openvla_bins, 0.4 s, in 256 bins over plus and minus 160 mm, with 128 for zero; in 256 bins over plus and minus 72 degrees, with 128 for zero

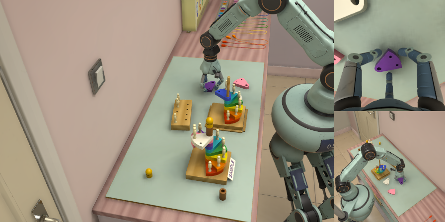R 206 -118 1655, 6 78 62, -96 -12 25, 66, tips 0 -28 147, 27 16 147, -55 31 147. Base. Camera 978, -7 -78 -62

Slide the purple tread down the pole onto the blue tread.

128 132 131 128 128 128 117 128 128 128 128 128 128 128 128 128 128 128 128
